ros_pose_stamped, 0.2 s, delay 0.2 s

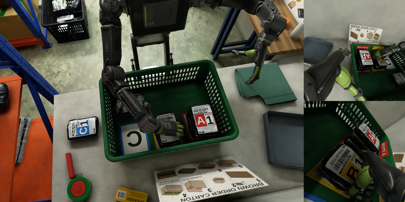R 583 -48 96, 9 -2 -100, -4 100 -3, 96, tips 15 -14 121, 21 117 116, 4 116 120, -13 114 117, -28 110 98. L 412 303 326, -3 -72 -69, -98 -12 17, 96, tips 15 33 110, 21 -126 111, 4 -126 112, -12 -127 108, -29 -120 89. Base. Camera 835 -171 1087, -40 7 -91, 18 98 -1
right_pose: {position: {x: 0.5830, y: -0.0484, z: 0.0956}, orientation: {x: -0.023, y: 0.999, z: -0.012, w: 0.044}}
right_gripper: {position: 0.0960}
right_thumb: {thumb_x: 0.0148, thumb_y: -0.0140, thumb_z: 0.1209}
right_index: {index_x: 0.0210, index_y: 0.1173, index_z: 0.1155}
right_middle: {middle_x: 0.0039, middle_y: 0.1155, middle_z: 0.1195}
right_ring: {ring_x: -0.0130, ring_y: 0.1141, ring_z: 0.1175}
right_little: {little_x: -0.0278, little_y: 0.1104, little_z: 0.0977}
left_pose: {position: {x: 0.4119, y: 0.3026, z: 0.3263}, orientation: {x: 0.709, y: -0.585, z: 0.238, w: 0.313}}
left_gripper: {position: 0.0960}
left_thumb: {thumb_x: 0.0152, thumb_y: 0.0328, thumb_z: 0.1102}
left_index: {index_x: 0.0210, index_y: -0.1259, index_z: 0.1107}
left_middle: {middle_x: 0.0040, middle_y: -0.1260, middle_z: 0.1118}
left_ring: {ring_x: -0.0125, ring_y: -0.1269, ring_z: 0.1078}
left_little: {little_x: -0.0291, little_y: -0.1198, little_z: 0.0895}
base: {forward: 0.0000, left: 0.0000, turn_left: 0.000}

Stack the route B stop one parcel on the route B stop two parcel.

right_pose: {position: {x: 0.5829, y: -0.0488, z: 0.0935}, orientation: {x: -0.023, y: 0.999, z: -0.014, w: 0.042}}
right_thumb: {thumb_x: 0.0158, thumb_y: -0.0294, thumb_z: 0.1122}
right_index: {index_x: 0.0211, index_y: 0.1267, index_z: 0.1092}
right_middle: {middle_x: 0.0039, middle_y: 0.1258, middle_z: 0.1122}
right_ring: {ring_x: -0.0124, ring_y: 0.1249, ring_z: 0.1094}
right_little: {little_x: -0.0289, little_y: 0.1204, little_z: 0.0888}
left_pose: {position: {x: 0.4123, y: 0.3026, z: 0.3262}, orientation: {x: 0.709, y: -0.586, z: 0.237, w: 0.313}}
left_thumb: {thumb_x: 0.0153, thumb_y: 0.0330, thumb_z: 0.1101}
left_index: {index_x: 0.0211, index_y: -0.1259, index_z: 0.1112}
left_middle: {middle_x: 0.0041, middle_y: -0.1260, middle_z: 0.1117}
left_ring: {ring_x: -0.0125, ring_y: -0.1271, ring_z: 0.1078}
left_little: {little_x: -0.0300, little_y: -0.1220, little_z: 0.0863}
base: {forward: 0.0001, left: 0.0000, turn_left: 0.000}
